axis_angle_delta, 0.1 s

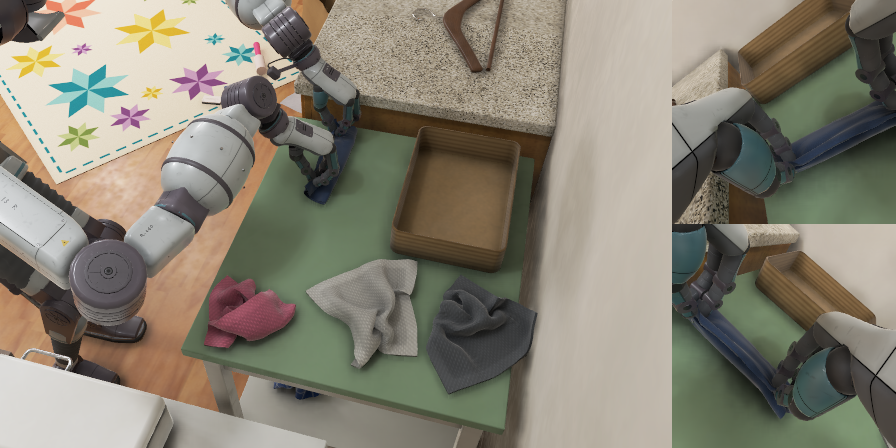R 712 129 52, 0 0 -100, 98 20 0, 0, tips 21 54 151, 31 69 154, 6 67 152. L 722 297 50, 0 0 -100, -100 4 0, 0, tips 23 -51 151, 31 -69 154, 7 -64 152. Camera 1004 -855 1079, -16 63 -76, 97 23 -1

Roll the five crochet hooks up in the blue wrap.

right position: 0.0 0.0 0.1; thumb: 0.2 1.0 -0.5; index: -0.2 -0.7 -0.4; middle: 0.0 0.2 -0.1
left position: 0.0 0.0 0.0; thumb: 0.2 -2.2 -0.9; index: -0.2 1.9 -0.8; middle: 0.0 0.5 -0.3
